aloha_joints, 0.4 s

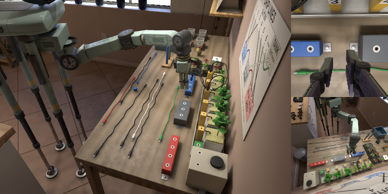R joints -6 106 84 53 85 96 -25, 864 -255 108, 15 -6 -99, -39 -92 0, 21. Torso joints 585. Base. Camera 610 -1104 724, 4 78 -63, 100 -6 -1
[-0.101, 1.847, 1.463, 0.920, 1.482, 1.674, -0.438, 0.17, 0.585, 0.000, 0.000, 0.000]

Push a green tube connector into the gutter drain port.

[-0.151, 1.816, 1.432, 0.857, 1.442, 1.737, 0.355, 0.17, 0.585, 0.000, 0.000, 0.000]
